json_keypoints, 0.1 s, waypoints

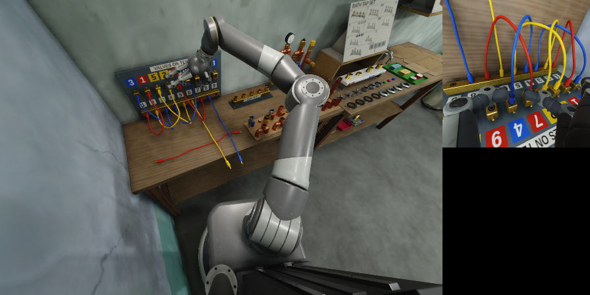R 723 214 208, 16 44 -88, -30 88 38, 26, tips 0 -26 158, 30 123 158, 0 24 160, -30 122 159. Base. Camera 11 149 691, 56 -6 -83, -11 -99 0
{"arm": {"points": [702.9, 161.5, 314.2, 729.5, 193.8, 199.4, 715.7, 234.3, 217.0], "thumb": [0.0, -25.9, 157.6], "index": [30.3, 123.2, 157.8], "middle": [0.0, 23.6, 159.8], "ring": [-30.3, 122.5, 159.0]}, "base": [0.0, 0.0, 0.000]}

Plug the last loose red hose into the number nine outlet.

{"arm": {"points": [674.7, 136.6, 333.0, 704.9, 160.7, 217.1, 695.9, 203.1, 232.7], "thumb": [0.0, -26.1, 157.7], "index": [30.3, 123.2, 157.7], "middle": [0.0, 23.0, 159.9], "ring": [-30.3, 124.4, 156.9]}}
